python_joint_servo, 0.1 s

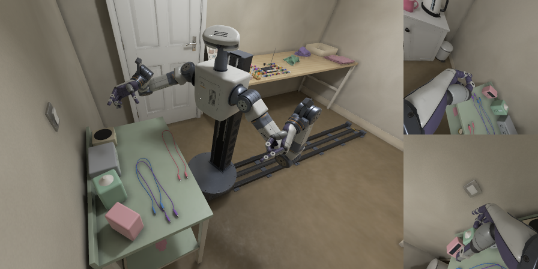R joints 53 44 -30 129 -142 71 -64, 566 -120 1135, 47 82 -32, 87 -50 1, 81, tips 15 -12 123, 17 106 124, 4 62 112, -14 68 117, -27 81 109. L joints -6 52 77 130 89 -102 97, 341 453 1139, 66 -68 -31, -58 -73 36, 0, tips 33 -78 94, 28 -107 124, 5 -40 63, -10 -37 59, -22 -37 54. Torso joints 611. Base. Camera 836 627 1598, -55 -51 -66, -71 70 5
right.servo_j([0.927, 0.776, -0.522, 2.259, -2.487, 1.235, -1.125])
right.gripper.move(0.081)
right.move_thumb(0.015, -0.012, 0.123)
right.move_index(0.017, 0.106, 0.124)
right.move_middle(0.004, 0.062, 0.112)
right.move_ring(-0.014, 0.068, 0.117)
right.move_little(-0.027, 0.081, 0.109)
left.servo_j([-0.098, 0.904, 1.343, 2.273, 1.550, -1.779, 1.695])
left.gripper.move(0.000)
left.move_thumb(0.033, -0.078, 0.094)
left.move_index(0.028, -0.107, 0.124)
left.move_middle(0.005, -0.040, 0.063)
left.move_ring(-0.010, -0.037, 0.059)
left.move_little(-0.022, -0.037, 0.054)
torso.move(0.611)
base.move(0.000, 0.000, 0.000)

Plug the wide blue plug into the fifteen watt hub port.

right.gripper.move(0.071)
right.move_index(0.016, 0.106, 0.124)
right.move_middle(0.006, 0.044, 0.078)
right.move_ring(-0.010, 0.039, 0.069)
right.move_little(-0.022, 0.039, 0.063)
left.move_index(0.028, -0.111, 0.122)
left.move_ring(-0.010, -0.038, 0.059)
